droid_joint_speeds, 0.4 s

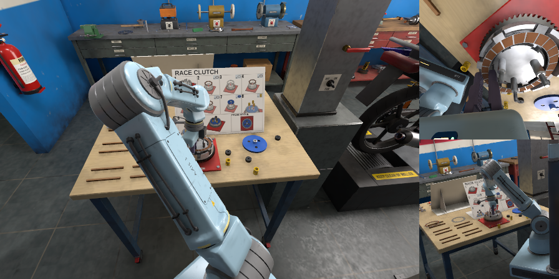R joints -16 38 -60 111 18 77 61, 454 -170 85, -9 15 -98, 56 -81 -18, 11. Torso joints 457. Head -40 42. Camera 4 131 611, 57 -48 -67, -64 -76 0

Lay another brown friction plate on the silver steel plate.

[0.01, 0.02, 0.01, 0.02, 0.03, -0.03, -0.01, 0.90, 0.000, 0.00, 0.00]
